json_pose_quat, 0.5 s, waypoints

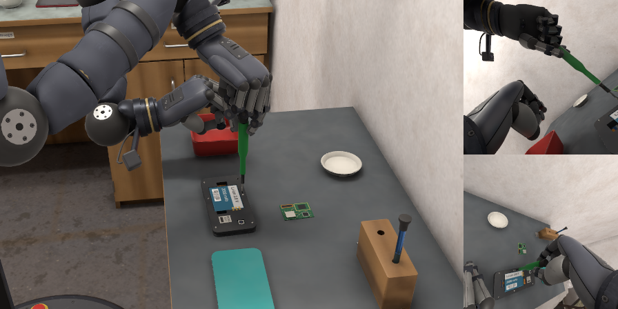R 470 -89 1021, -3 -15 -99, 93 -38 3, 3, tips 15 34 124, 16 59 125, 6 45 63, -10 43 56, -22 42 50. L 456 31 962, 82 31 -49, -51 -1 -86, 0, tips 21 -44 80, 18 -48 125, 6 -43 74, -10 -40 67, -22 -39 60. Base. Camera 509 -868 1489, -6 83 -56, 100 7 -1
{"right": {"position": [0.470, -0.089, 1.021], "rotation": [0.053, 0.828, 0.556, -0.055], "gripper": 0.003, "thumb": [0.015, 0.034, 0.124], "index": [0.016, 0.059, 0.125], "middle": [0.006, 0.045, 0.063], "ring": [-0.010, 0.043, 0.056], "little": [-0.022, 0.042, 0.050]}, "left": {"position": [0.456, 0.031, 0.962], "rotation": [0.438, -0.666, 0.549, -0.251], "gripper": 0.000, "thumb": [0.021, -0.044, 0.080], "index": [0.018, -0.048, 0.125], "middle": [0.006, -0.043, 0.074], "ring": [-0.010, -0.040, 0.067], "little": [-0.022, -0.039, 0.060]}, "base": [0.000, 0.000, 0.000]}

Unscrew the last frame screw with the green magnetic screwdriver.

{"right": {"position": [0.471, -0.089, 1.018], "gripper": 0.000, "thumb": [0.017, 0.053, 0.117], "index": [0.019, 0.041, 0.118], "ring": [-0.011, 0.042, 0.056]}, "left": {"position": [0.455, 0.031, 0.962], "index": [0.017, -0.048, 0.124], "middle": [0.006, -0.043, 0.075]}}
